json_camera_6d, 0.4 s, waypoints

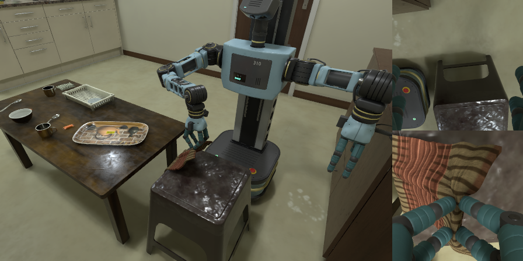R 2 59 948, 2 88 48, 86 23 -46, 1, tips 18 -9 130, 19 8 131, -19 4 130, -19 -14 130. L 423 79 644, -1 82 57, -61 44 -65, 112, tips 19 66 131, 19 -66 131, -19 -66 131, -19 66 131. Camera 705, 1 -82 -57
{"right": {"position": [0.002, 0.059, 0.948], "rotation": [0.512, -0.421, 0.749, 0.859, 0.235, -0.455], "gripper": 0.001, "thumb": [0.018, -0.009, 0.130], "index": [0.019, 0.008, 0.131], "middle": [-0.019, 0.004, 0.130], "ring": [-0.019, -0.014, 0.130]}, "left": {"position": [0.423, 0.079, 0.644], "rotation": [0.790, 0.359, -0.497, -0.614, 0.444, -0.653], "gripper": 0.112, "thumb": [0.019, 0.066, 0.131], "index": [0.019, -0.066, 0.131], "middle": [-0.019, -0.066, 0.131], "ring": [-0.019, 0.066, 0.131]}}

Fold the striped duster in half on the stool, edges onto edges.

{"right": {"position": [0.074, 0.123, 0.940], "rotation": [0.514, -0.455, 0.727, 0.838, 0.087, -0.538], "gripper": 0.000, "thumb": [0.018, 0.015, 0.115], "index": [0.019, -0.029, 0.103], "middle": [-0.019, -0.032, 0.102], "ring": [-0.019, 0.023, 0.105]}, "left": {"position": [0.422, 0.078, 0.644], "rotation": [0.789, 0.359, -0.498, -0.614, 0.444, -0.653], "gripper": 0.112, "thumb": [0.019, 0.066, 0.131], "index": [0.019, -0.066, 0.131], "middle": [-0.019, -0.066, 0.131], "ring": [-0.019, 0.066, 0.131]}}
